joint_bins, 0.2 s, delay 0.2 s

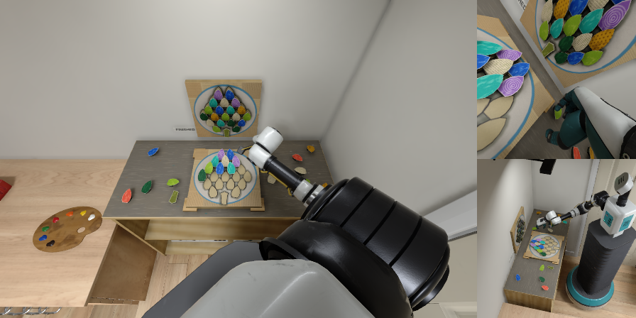R joints -5 35 98 7 -66 31, 403 -484 81, -11 -16 -98, 91 -42 -3, 26, tips 15 19 124, 15 75 125, 7 44 74, -10 40 66, -21 39 60. Torso joints 451. Base. Head -40 52. Camera 48 -54 746, 47 -39 -79, -64 -77 0

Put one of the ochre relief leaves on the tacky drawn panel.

126 142 115 137 125 173 69 128 128 128 128 128 128 128 128 128 128 128 128 128 128 128 128 128 128 128 128 128
